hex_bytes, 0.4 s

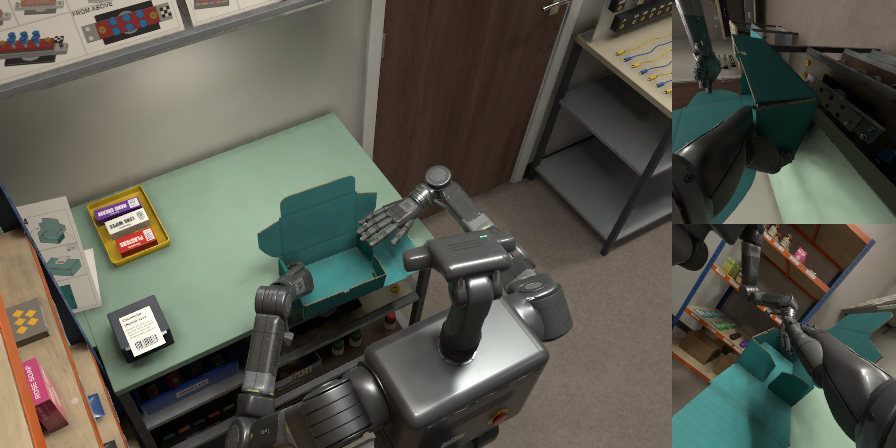R 150 1429 1063, -47 79 -39, -59 -62 -52, 28, tips 56 104 74, 26 140 102, 4 153 102, -17 145 98, -40 123 85. L -97 1469 968, -39 69 61, -89 -12 -44, 7, tips 15 -35 125, 21 -57 126, 4 -58 125, -12 -54 122, -27 -55 109. Base. Camera 2360, 1 78 62, 100 -2 0

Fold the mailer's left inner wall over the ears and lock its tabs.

800800800800800800B4880080080080A8127F08008008008008008008008008008207FC818800800800FFF82771F79F7F78617DA80D8347E68058127FC800800800800800800
